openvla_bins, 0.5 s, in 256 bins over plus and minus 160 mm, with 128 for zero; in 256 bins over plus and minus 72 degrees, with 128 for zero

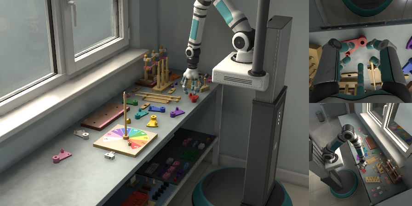R 228 -77 2760, -1 91 41, -100 3 -8, 59, tips 0 -37 147, 35 -12 147, 22 30 147, -22 30 147, -36 -12 147. Base. Camera 1865, 0 -91 -41

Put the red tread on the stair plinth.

133 137 126 128 128 128 95 128 128 128 128 128 128 128 128 128 128 128 128 128 128 128 128 128 128
